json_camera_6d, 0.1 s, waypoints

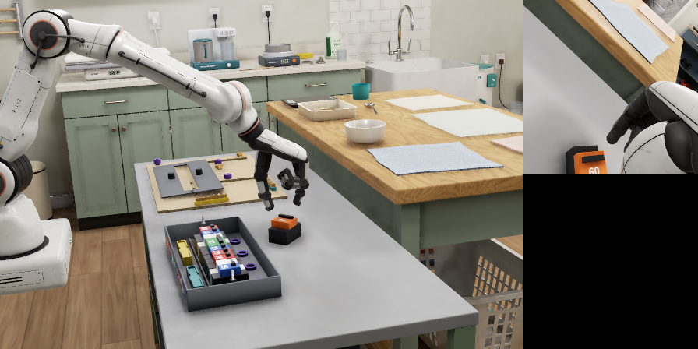R 53 62 1612, 5 96 26, 92 -15 36, 31, tips 21 30 177, 21 103 178, 9 61 106, -14 57 94, -31 56 85. Base. Camera 605, -5 -96 -27
{"arm": {"position": [0.053, 0.062, 1.612], "rotation": [-0.389, -0.219, 0.895, 0.920, -0.145, 0.365], "gripper": 0.031, "thumb": [0.021, 0.030, 0.177], "index": [0.021, 0.103, 0.178], "middle": [0.009, 0.061, 0.106], "ring": [-0.014, 0.057, 0.094], "little": [-0.031, 0.056, 0.085]}, "base": [0.000, 0.000, 0.000]}

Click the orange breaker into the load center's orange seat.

{"arm": {"position": [0.052, 0.060, 1.611], "rotation": [-0.667, -0.173, 0.724, 0.743, -0.216, 0.633], "gripper": 0.030, "thumb": [0.021, 0.030, 0.177], "index": [0.022, 0.103, 0.178], "middle": [0.009, 0.061, 0.106], "ring": [-0.014, 0.057, 0.094], "little": [-0.030, 0.056, 0.085]}, "base": [0.000, 0.000, 0.000]}
